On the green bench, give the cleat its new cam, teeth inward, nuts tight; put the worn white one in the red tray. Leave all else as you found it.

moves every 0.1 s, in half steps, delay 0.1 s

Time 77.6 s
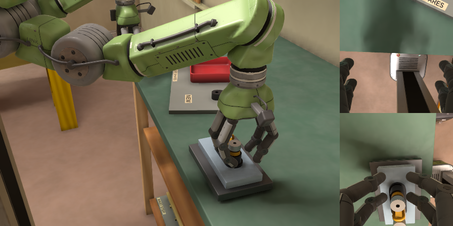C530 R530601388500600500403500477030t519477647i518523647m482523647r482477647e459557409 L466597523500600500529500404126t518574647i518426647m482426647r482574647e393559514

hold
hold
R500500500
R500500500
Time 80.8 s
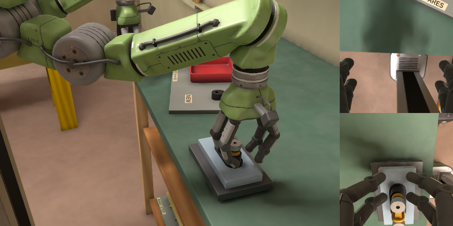C530 R531601388500600501404500474030t519477647i518523647m482523647r482477647e459556409 L466597523500600500529500404126t518574647i518426647m482426647r482574647e393559513

R492498521
hold
hold
hold
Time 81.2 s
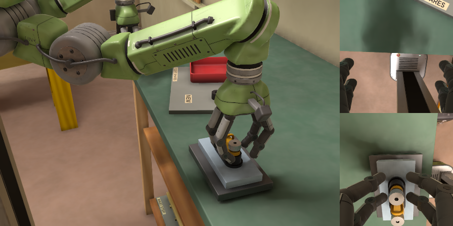C530 R530601391500600500403500474030t519477647i518523647m482523647r482477647e458557410 L466597524500600500529500404126t518574647i518426647m482426647r482574647e394559514

hold
hold
R496496500
R496496500
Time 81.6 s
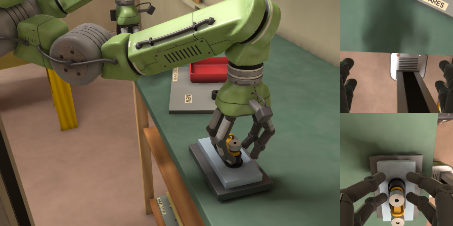C530 R530600391500600500404500474030t519477647i518523647m482523647r482477647e458557410 L466597524500600500529500404126t518574647i518426647m482426647r482574647e394559514

hold
hold
R497500499t500503500i500497500m500497500r500503500
Rt500505500i500495500m500495500r500505500
R497500499i500495500m500495500
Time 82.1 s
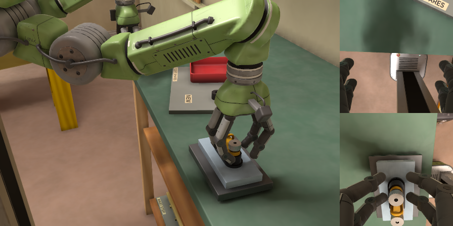C530 R530601390500600500403500474026t519479647i518521647m482521647r482479647e458557410 L466597524500600500529500404126t518574647i518426647m482426647r482574647e394559514

Rt500501500i500498500m500498500r500501500
Rt500507497i500489496m500489496r500511496
R498498501t500514494i500479491m500479491r500521491
Rt500518493i500474488m500474488r500527488
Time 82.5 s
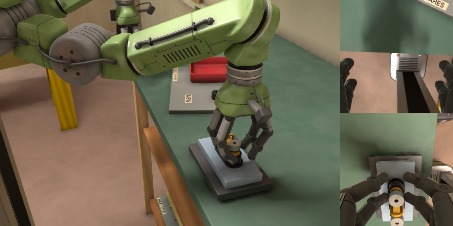C530 R530601390500600500403500474007t519487644i518510644m482517646r482482646e458557410 L466597524500600500529500404126t518574647i518426647m482426647r482574647e394559514

Rt500512495i500483492m500476489r500525489
Rt500491504i500513506m500500501r500500501
Ri500515506
Rm500500501r500500501
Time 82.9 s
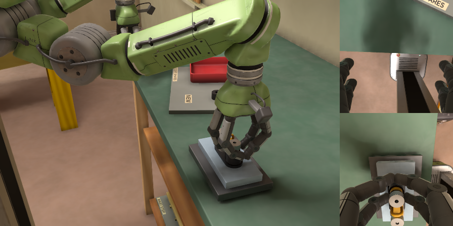C530 R530601390500600500403500474002t519489644i518507643m482518646r482482646e458557410 L466597524500600500529500404126t518574647i518426647m482426647r482574647e394559514

Ri500506502
Rm500498500r500502500
R497494499r500503500
R497488499m500497500
